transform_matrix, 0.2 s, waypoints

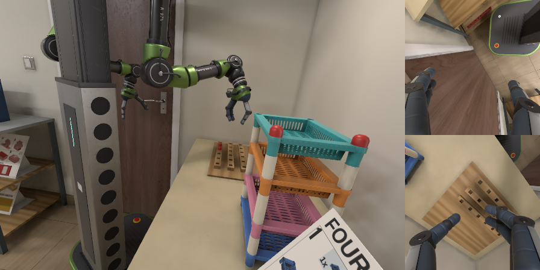R 356 -393 254, 0 2 -100, 14 99 2, 44, tips 0 -31 145, 12 30 146, -12 30 146. L 207 208 192, 29 -3 -96, -95 9 -29, 126, tips 0 75 145, 12 -74 147, -12 -74 147. Base. Camera -393 -796 437, 75 59 -31, 64 -76 8
right matrix: -0.991 0.136 0.004 0.356 0.136 0.991 0.018 -0.393 -0.002 0.018 -1.000 0.254; gripper: 0.044; thumb: 0.000 -0.031 0.145; index: 0.012 0.030 0.146; middle: -0.012 0.030 0.146
left matrix: -0.098 -0.952 0.291 0.207 -0.995 0.093 -0.030 0.208 0.002 -0.292 -0.956 0.192; gripper: 0.126; thumb: 0.000 0.075 0.145; index: 0.012 -0.074 0.147; middle: -0.012 -0.074 0.147
base: 0.000 0.000 0.000

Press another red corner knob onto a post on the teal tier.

right matrix: -1.000 -0.005 0.010 0.395 -0.005 1.000 0.017 -0.353 -0.010 0.017 -1.000 0.215; index: 0.012 0.031 0.146
left matrix: -0.098 -0.952 0.291 0.207 -0.995 0.093 -0.030 0.207 0.002 -0.292 -0.956 0.192
